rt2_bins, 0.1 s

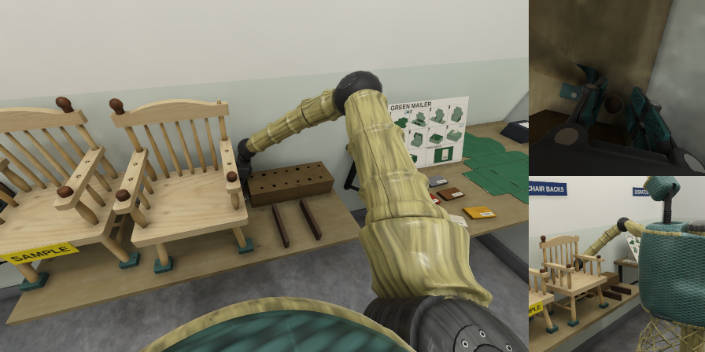R 833 -188 49, 5 31 -95, 99 -17 0, 41. Base. Head -24 43. Camera 126 -34 779, 67 -29 -68, -40 -92 0

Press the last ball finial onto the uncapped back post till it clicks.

0 128 129 126 128 128 128 162 128 128 128 128 128
